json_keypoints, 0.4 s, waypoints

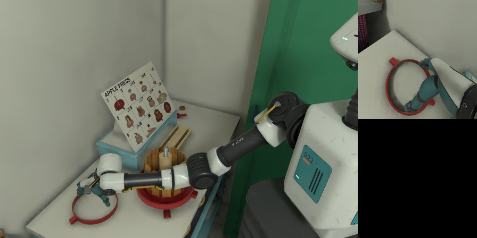R 602 -437 888, -4 4 -100, 76 -64 -6, 96, tips 15 -19 119, 21 113 120, 4 114 121, -13 114 117, -28 111 97. Base. Camera 503 320 1727, -25 -80 -55, -96 27 3
{"arm": {"points": [607.2, -441.9, 1007.9, 557.5, -400.2, 891.5, 646.1, -474.8, 884.8], "thumb": [14.8, -19.3, 119.2], "index": [21.0, 112.7, 120.4], "middle": [3.8, 113.6, 121.3], "ring": [-12.6, 113.8, 117.4], "little": [-28.1, 110.7, 97.4]}, "base": [0.0, 0.0, 0.000]}

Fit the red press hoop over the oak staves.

{"arm": {"points": [610.2, -443.0, 990.9, 560.4, -401.5, 874.5, 649.4, -475.5, 867.8], "thumb": [15.0, -18.9, 119.6], "index": [20.9, 112.9, 120.3], "middle": [3.8, 113.7, 121.6], "ring": [-12.7, 114.1, 117.0], "little": [-28.1, 110.6, 97.5]}, "base": [0.1, 0.0, 0.000]}
